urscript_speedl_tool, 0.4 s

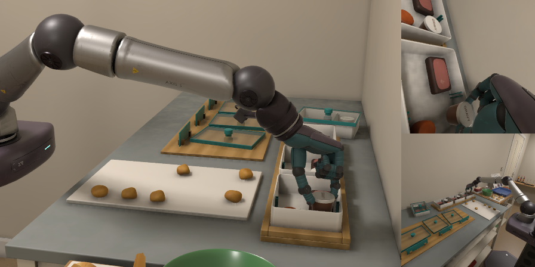R 220 393 901, 18 94 -29, 90 -3 44, 23, tips 14 20 124, 15 72 125, 7 44 65, -10 42 58, -22 40 53. Base. Camera 1322, 0 30 96, 100 0 0

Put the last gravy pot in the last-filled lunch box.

speedl(in_tool([0.015, -0.005, 0.040, 0.02, -0.02, 0.02]), a=5)
rq_move(233)
set_thumb([0.000, 0.000, 0.000])
set_index([0.000, 0.000, 0.000])
set_middle([0.000, 0.000, 0.000])
set_ring([0.000, 0.000, 0.000])
set_little([0.000, 0.000, 0.000])
set_base([0.000, 0.000, 0.000])
